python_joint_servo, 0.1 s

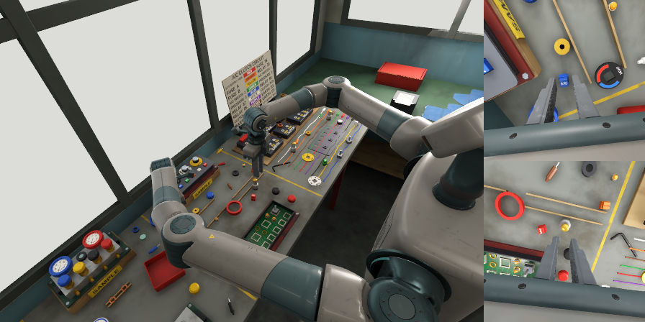R joints 89 33 -90 100 -91 90 63, 613 -144 114, -1 0 -100, 7 -100 -1, 20. L joints 87 15 -101 50 -85 79 -73, 789 158 35, 1 0 -100, -95 31 0, 30. Torso joints 719. Camera 166 483 907, 47 -56 -69, -81 -59 -7
right.servo_j([1.554, 0.569, -1.567, 1.743, -1.581, 1.565, 1.100])
right.gripper.move(0.020)
left.servo_j([1.524, 0.264, -1.766, 0.877, -1.480, 1.374, -1.280])
left.gripper.move(0.030)
torso.move(0.719)

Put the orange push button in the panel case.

right.servo_j([1.547, 0.602, -1.568, 1.562, -1.596, 1.557, 0.835])
